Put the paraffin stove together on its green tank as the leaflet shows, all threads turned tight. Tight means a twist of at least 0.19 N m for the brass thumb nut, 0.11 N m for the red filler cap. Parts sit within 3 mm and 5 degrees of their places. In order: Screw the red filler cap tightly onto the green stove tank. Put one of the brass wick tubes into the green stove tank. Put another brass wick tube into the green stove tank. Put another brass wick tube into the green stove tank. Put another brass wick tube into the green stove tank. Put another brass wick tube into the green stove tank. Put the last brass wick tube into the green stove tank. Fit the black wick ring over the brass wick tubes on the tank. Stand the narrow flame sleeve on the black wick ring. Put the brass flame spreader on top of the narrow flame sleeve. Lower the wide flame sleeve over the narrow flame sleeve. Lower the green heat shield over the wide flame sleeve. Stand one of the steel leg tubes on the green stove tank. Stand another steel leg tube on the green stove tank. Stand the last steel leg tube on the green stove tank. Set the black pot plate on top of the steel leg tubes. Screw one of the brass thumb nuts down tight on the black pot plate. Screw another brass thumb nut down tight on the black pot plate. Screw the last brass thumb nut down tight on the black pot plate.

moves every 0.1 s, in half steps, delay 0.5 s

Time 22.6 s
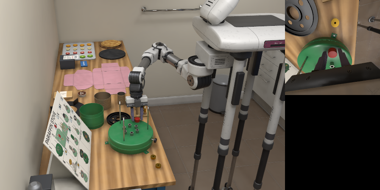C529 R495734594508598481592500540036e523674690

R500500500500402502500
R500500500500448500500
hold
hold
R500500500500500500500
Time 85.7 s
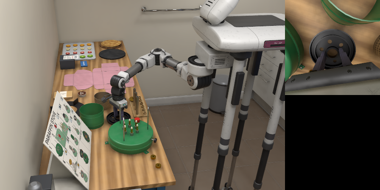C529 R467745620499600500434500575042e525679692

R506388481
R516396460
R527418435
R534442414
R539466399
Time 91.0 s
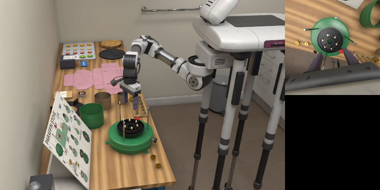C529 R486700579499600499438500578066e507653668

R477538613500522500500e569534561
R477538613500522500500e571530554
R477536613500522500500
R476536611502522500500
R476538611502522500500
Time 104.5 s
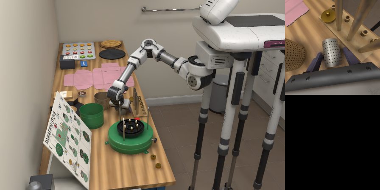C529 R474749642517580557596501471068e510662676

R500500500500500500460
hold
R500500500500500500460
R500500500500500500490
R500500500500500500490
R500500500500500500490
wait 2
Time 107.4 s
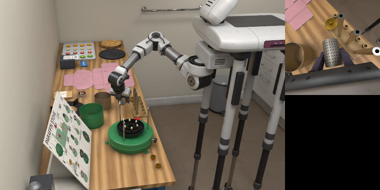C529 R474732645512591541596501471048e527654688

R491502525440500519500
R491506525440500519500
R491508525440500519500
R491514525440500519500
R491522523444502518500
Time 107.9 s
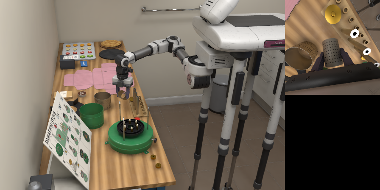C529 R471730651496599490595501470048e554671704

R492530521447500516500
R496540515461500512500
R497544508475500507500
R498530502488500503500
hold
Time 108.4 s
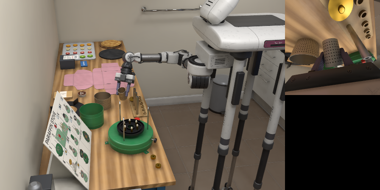C529 R469731658481579442595501470048e570699706

hold
hold
R500506502
R501512506498500500500
R500514504
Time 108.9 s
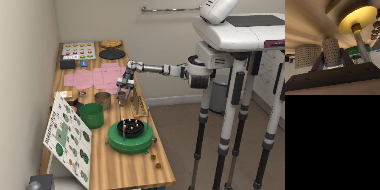C529 R468740660476560424595500470048e573713702

R500510502
R500506500
hold
hold
hold
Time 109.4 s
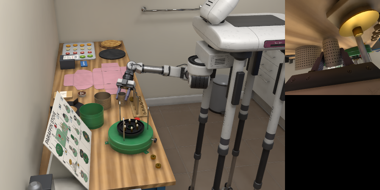C529 R468741661475560424595500470048e573714701

R500500498500500500520
hold
R500500500
hold
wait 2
R503494508
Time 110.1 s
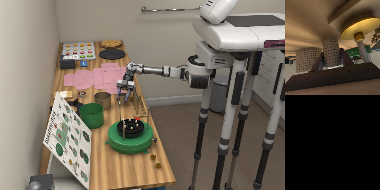C529 R468742661475560424595500470048e573714701

R506482521
R510470535
R513460543
R510456535504500500500
R506458519510500497500
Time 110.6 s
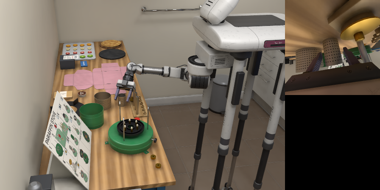C529 R468742661476560424595500470068e573714701

R502466500523500491500
R499478490543500485500
R497488488556500482500
R494492487560500481500
R496494486562500481500
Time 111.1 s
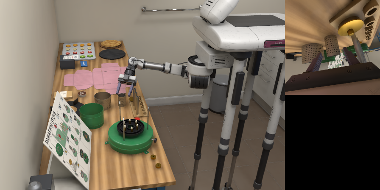C529 R470734669476561425595501469068e574708704

R496496484562500481500
R496498486560500481500
R497498488557502484500
R497498492543500487500
R498498496523500493500
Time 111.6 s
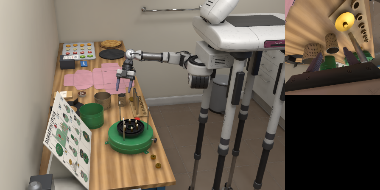C529 R470729667485588456595500469068e566684707

hold
R500500500
hold
hold
hold
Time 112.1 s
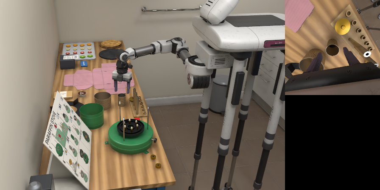C529 R469729664499600499595501469068e552665703

R500524498498500500497
R500548496
R500560496
R500550498
R502530500
hold
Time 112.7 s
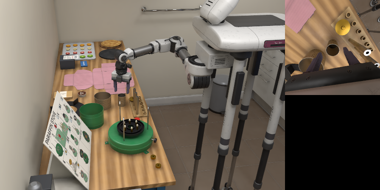C529 R469729664499600500595501469068e551665703

R500500500
hold
hold
hold
hold
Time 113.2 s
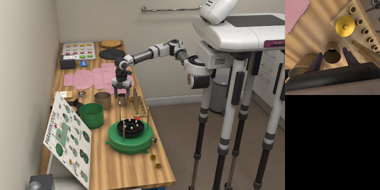C529 R469740663499600500595501469065e551670703

R500500500500500500460
R500500500500500500460
R500500500500500500460
R500500500500500500460
R500500500500500500460
R500500500500500500490
R500500500500500500490
R500500500500500500490
hold
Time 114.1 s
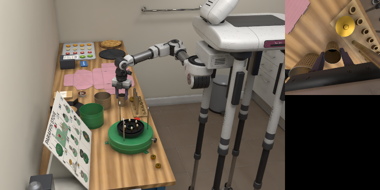C529 R469740663499600500595501469049e551670703

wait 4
R504478483
R508454463
R513438436
R515436420
R517438405
R519442401
R521446401
R519448399
R519448399
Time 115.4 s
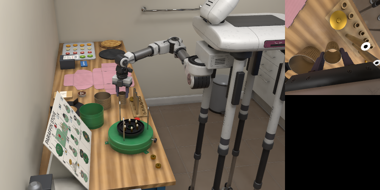C529 R471730652499600500595501469048e548664701

R519450399
R521450399
R521450399e439486457
R521450399e433502455
R519452399e434494447
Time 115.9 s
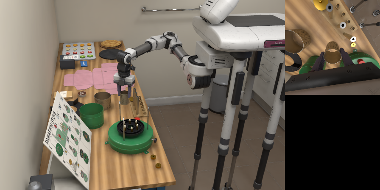C529 R476717630499600500595501469048e540657697

R519456399e438476437
R519460397e430494433
R521472397e430502429
R519488401
R516516414
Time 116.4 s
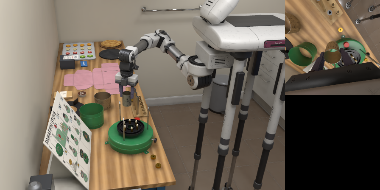C529 R481705604499600500595501469048e526651686

R514546432
R508572461
R502580484
R500566498
R500546500
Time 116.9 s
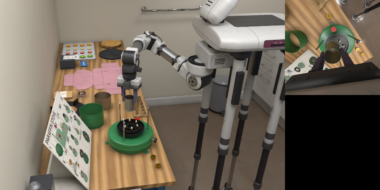C529 R486698579499600500595501469048e510648669

R500524500
hold
hold
hold
R500508502
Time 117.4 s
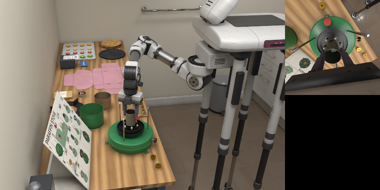C529 R488715572499600499595500469048e502653662

R500516502
R500520500
R500518500
R500512500
hold
hold
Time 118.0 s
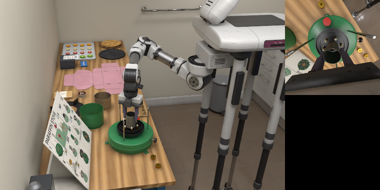C529 R488718572499600499595500469048e502654663

R500500500500500500512
hold
hold
hold
R500490500
R500470500
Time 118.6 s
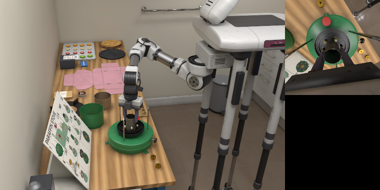C529 R488720572499600499595500469048e502655663

R498444502
R499424506500498500500
R500418522500492500500
R501424544500484500500
R500446570500474500500
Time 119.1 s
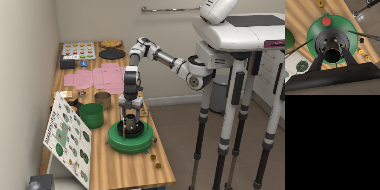C529 R488718572499600499595500469060e502654663

R500476591502466498500
R499502601502462498500
R500516605502462500500
R500520607500462500500
R500522607500460500500e575540572
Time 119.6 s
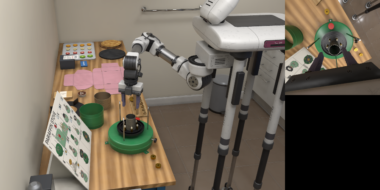C529 R488700580499600499598501479060e509649669

R500522607502460500500e584522565
R500522607502460500500e587514557
R500522607502462500500e592502550
R500522607500462500500e590512544
R500522605500460500500
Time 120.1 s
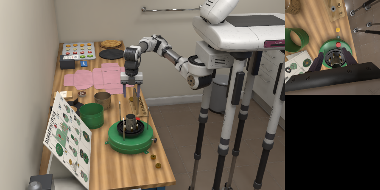C529 R487703606499600499599501512060e524660689

R500522605500460500500e578526531
R500522607502460500500e579506523
R500520607502460500500e575508520
R500524607502460500500
R500530605500460500500
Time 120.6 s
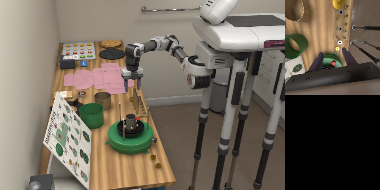C529 R487708630499600499591501541060e543662699

R501544599500464500500
R500562587500468500500
R499580564502476500500
R498590538502484500500
R500582518
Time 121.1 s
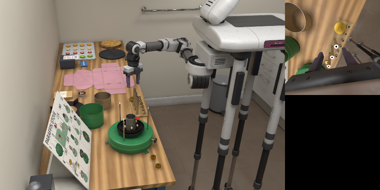C529 R487713657499600500572501570060e561668705

R499560506
R500536500
hold
hold
hold
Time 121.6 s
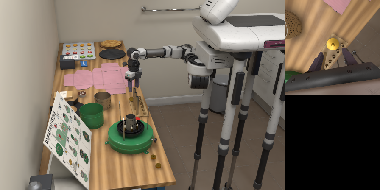C529 R487733674499600500555500584060e571682707

hold
R500516502500500500470
R500534502
R500540502
R500530500
R500516500
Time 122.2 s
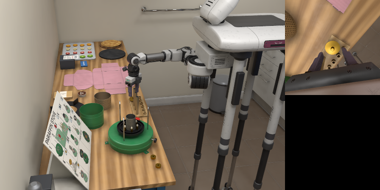C529 R487737674499600500555500583060e571684707

hold
hold
hold
hold
hold
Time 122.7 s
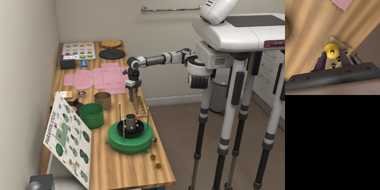C529 R486744674499600500555500583032e572687707

R500500500500500500470
hold
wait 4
R500488500
R500466500
R500436500
